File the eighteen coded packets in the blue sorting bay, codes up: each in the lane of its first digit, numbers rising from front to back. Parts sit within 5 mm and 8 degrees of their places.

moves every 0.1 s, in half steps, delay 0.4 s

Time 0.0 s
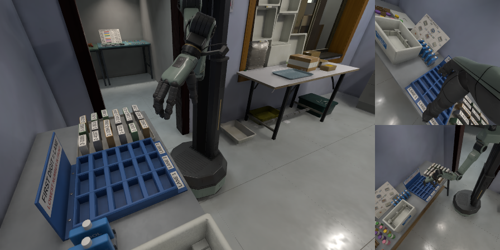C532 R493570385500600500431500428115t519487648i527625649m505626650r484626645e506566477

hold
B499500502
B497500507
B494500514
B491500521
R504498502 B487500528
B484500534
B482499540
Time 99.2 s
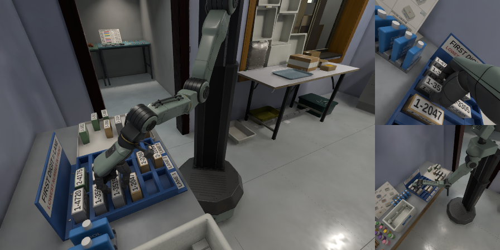C532 R437627348497600501409498458016t521532648i521579650m508554576r487552568e508577439

Ri500501500
hold
Rt500499500i500501500
hold
Rt500498500i500502500
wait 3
R500492500
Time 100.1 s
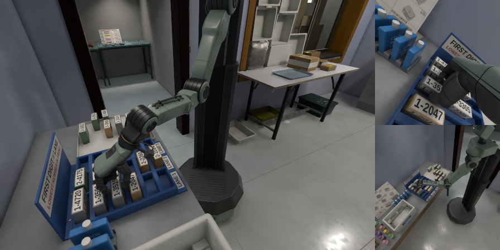C532 R437628348497600500409498458020t520529648i521581650m508554576r487552568e508577439

R500474500i500501499
R491454509
R476440526i499501500m500499505r500498504
R460450549t499500500m500500507r500499506
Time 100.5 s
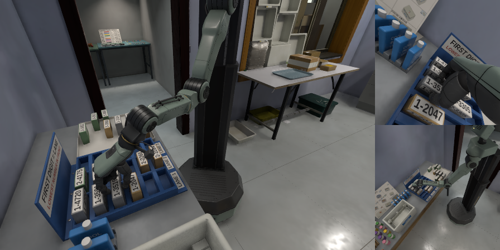C532 R437628348497600500409498458021t520528648i521583650m508554576r487552568e508578439

R444476570m500500507r500499506
R436496579500498498500m500501505r500499506
R431502581m500500503r500498505
R431500581m500500503r500499504
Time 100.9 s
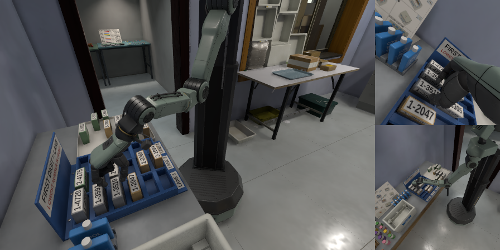C532 R435619351497600500409497458022t520528648i521584649m508554577r487551569e507578440

R435500581502498500500i500501500
R433500581m500500502
R433500581500498500500m500500502r500500501
R433500581i500499500
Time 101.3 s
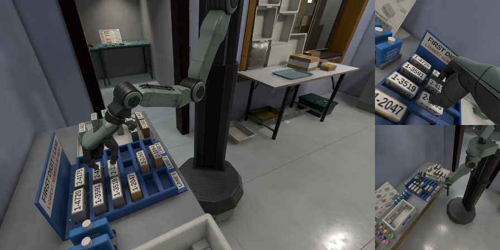C532 R420616370498600500410498457022t520528648i520584650m508554585r487549578e501581450

R433500581m500499502
R433500581500498500500
R433500581
R433498581
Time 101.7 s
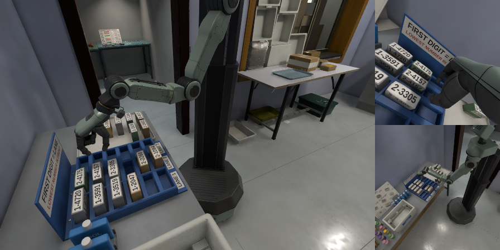C532 R407616386498600500411498455023t520528648i520585650m508553587r487549579e497581456

R435500581500498500500
R435500581
R433500581
R433500581
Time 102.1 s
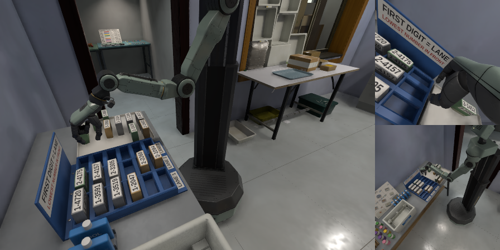C532 R390616406499600500411499454022t520528648i520585650m508552589r487549580e489579464

R433498581500498502500
R438504575
R446514568500500500500
R462522549
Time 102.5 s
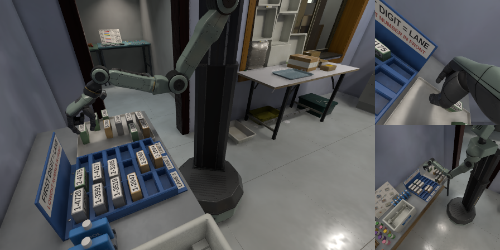C532 R378616422499600500412499453022t520528648i520585650m508552589r487549580e482577468

R480524524
R493520507
hold
hold
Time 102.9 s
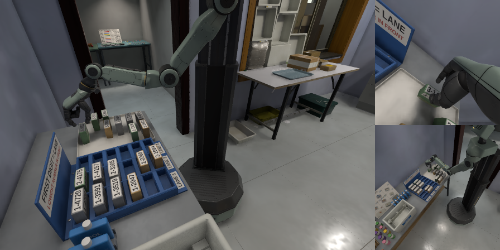C532 R363618440499600499412499452022t520528648i520585650m508552589r487549580e471570475

hold
hold
R500510500
R502520498498500500500
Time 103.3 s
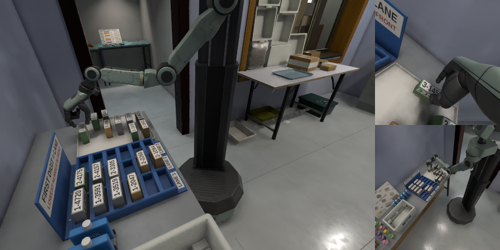C532 R361621442499600500412499452022t520528648i520585650m508552589r487549580e471570476

R502528498
R500532500
R500526500
R500518500
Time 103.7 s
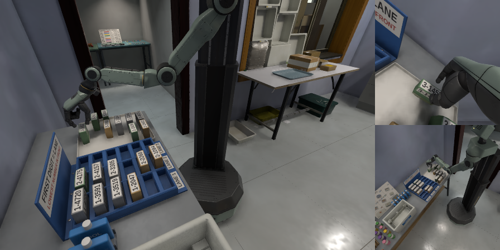C532 R361623442499600499412499452022t520528648i520585650m508552589r487549580e471570476

R500510500
hold
hold
Rt500501500i500499500
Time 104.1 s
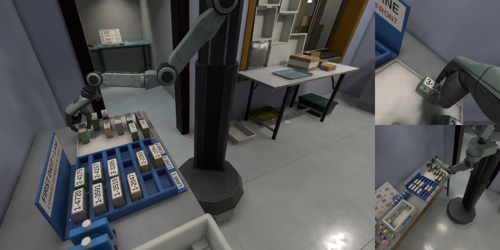C532 R361628442499600499412498452022t520528648i520585650m508552589r487549580e471570476

Rt500504500i500496500
hold
Rt500504500i500496500
Rt500499500i500498500
Rt500504499i500495499m500500499r500500499
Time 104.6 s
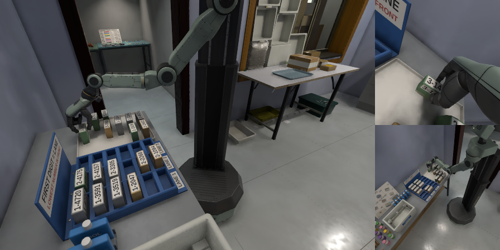C532 R361630442499600499412498452020t520529648i520583650m508552589r487549580e471570476

Rt500510498i501490498m500500496r500500496
Rt501515496i502486496
Rm500500496r500500496
Rt501515496i502486496m500500496r500500497
Rt501515497m500500496r500500497
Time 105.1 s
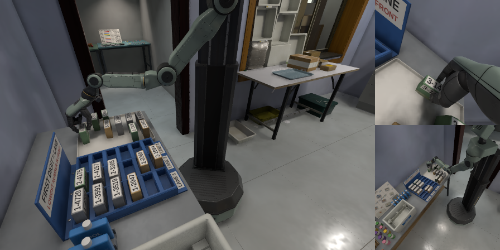C532 R361630442499600499412498452017t520531648i520580650m508552589r487549579e471570476

Rm500500496r500501497
R500496500m500500496r500501497
R502480500
R502458500m500500497r500501497
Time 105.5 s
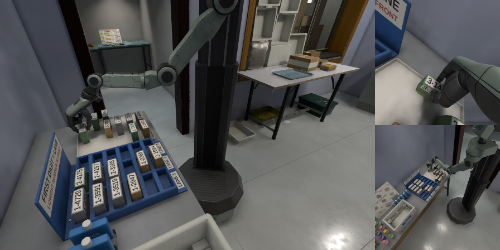C532 R361630442499600499412498452015t519532648i520580650m508553582r487549574e471570476

R500428500
R504406500m500501498r500501498
R521402494500500500500
R543414487
